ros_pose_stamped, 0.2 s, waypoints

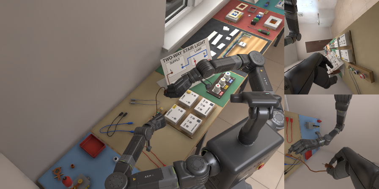R 405 106 429, 65 50 -57, -61 79 0, 1, tips 17 35 124, 16 58 126, 6 45 63, -10 43 56, -22 42 51. L 419 153 201, 75 -28 -60, 34 94 -2, 15, tips 15 -26 124, 15 -68 125, 7 -44 74, -10 -40 66, -21 -39 60. Base. Camera -217 588 1379, 55 -30 -78, -51 -86 -3
right_pose: {position: {x: 0.4051, y: 0.1056, z: 0.4292}, orientation: {x: -0.284, y: 0.840, z: 0.150, w: 0.437}}
right_gripper: {position: 0.0009}
right_thumb: {thumb_x: 0.0167, thumb_y: 0.0353, thumb_z: 0.1244}
right_index: {index_x: 0.0158, index_y: 0.0575, index_z: 0.1256}
right_middle: {middle_x: 0.0064, middle_y: 0.0447, middle_z: 0.0632}
right_ring: {ring_x: -0.0102, ring_y: 0.0429, ring_z: 0.0561}
right_little: {little_x: -0.0221, little_y: 0.0420, little_z: 0.0509}
left_pose: {position: {x: 0.4186, y: 0.1534, z: 0.2013}, orientation: {x: 0.149, y: 0.882, z: -0.084, w: 0.440}}
left_gripper: {position: 0.0154}
left_thumb: {thumb_x: 0.0148, thumb_y: -0.0258, thumb_z: 0.1239}
left_index: {index_x: 0.0151, index_y: -0.0683, index_z: 0.1253}
left_middle: {middle_x: 0.0067, middle_y: -0.0440, middle_z: 0.0741}
left_ring: {ring_x: -0.0095, ring_y: -0.0404, ring_z: 0.0656}
left_little: {little_x: -0.0213, little_y: -0.0387, little_z: 0.0596}
base: {forward: 0.0000, left: 0.0000, turn_left: 0.000}

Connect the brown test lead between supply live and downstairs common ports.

right_pose: {position: {x: 0.4056, y: 0.1054, z: 0.4292}, orientation: {x: -0.284, y: 0.840, z: 0.150, w: 0.437}}
right_gripper: {position: 0.0003}
right_thumb: {thumb_x: 0.0169, thumb_y: 0.0442, thumb_z: 0.1216}
right_index: {index_x: 0.0168, index_y: 0.0484, index_z: 0.1226}
right_middle: {middle_x: 0.0064, middle_y: 0.0447, middle_z: 0.0634}
right_ring: {ring_x: -0.0107, ring_y: 0.0425, ring_z: 0.0557}
right_little: {little_x: -0.0217, little_y: 0.0420, little_z: 0.0508}
left_pose: {position: {x: 0.4310, y: 0.1457, z: 0.1911}, orientation: {x: 0.141, y: 0.883, z: -0.080, w: 0.441}}
left_gripper: {position: 0.0156}
left_thumb: {thumb_x: 0.0150, thumb_y: -0.0256, thumb_z: 0.1239}
left_index: {index_x: 0.0145, index_y: -0.0687, index_z: 0.1253}
left_middle: {middle_x: 0.0066, middle_y: -0.0438, middle_z: 0.0736}
left_ring: {ring_x: -0.0096, ring_y: -0.0404, ring_z: 0.0655}
left_little: {little_x: -0.0209, little_y: -0.0386, little_z: 0.0597}
